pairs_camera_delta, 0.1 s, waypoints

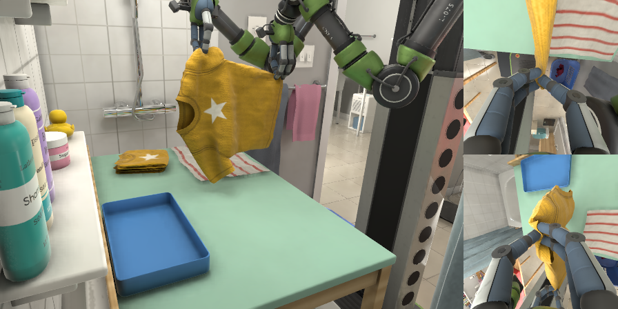R -73 -273 844, 7 98 -19, -42 20 88, 0, tips 0 -8 145, 12 4 146, -12 4 146. L 138 -239 962, -3 94 34, -43 -32 84, 0, tips 0 4 145, 12 -7 146, -12 -7 146. Base. Camera 1238, 3 -94 -34

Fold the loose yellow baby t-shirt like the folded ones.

R: position x=+9 y=+13 z=-14 rotation rx=-0.1 ry=+0.1 rz=-0.2 thumb thumb_x=+0 thumb_y=+30 thumb_z=-20 index index_x=+0 index_y=-25 index_z=-15 middle middle_x=+0 middle_y=-23 middle_z=-13 | L: position x=+9 y=+14 z=-14 rotation rx=+0.1 ry=+0.0 rz=+0.0 thumb thumb_x=+0 thumb_y=-31 thumb_z=-22 index index_x=+0 index_y=+25 index_z=-13 middle middle_x=+0 middle_y=+23 middle_z=-13 | base forward=+0 left=+0 turn_left=+0.0
